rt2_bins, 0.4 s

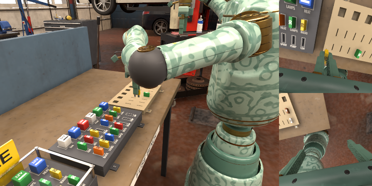R 331 -242 300, 0 0 -100, 0 -100 0, 110. L 432 205 111, 0 0 -100, 0 -100 0, 8. Base. Camera 172 838 427, 33 -84 -43, -93 -36 -1

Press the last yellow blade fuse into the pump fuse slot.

0 128 128 128 128 128 128 0 128 192 124 128 128 128 255 128 128 128
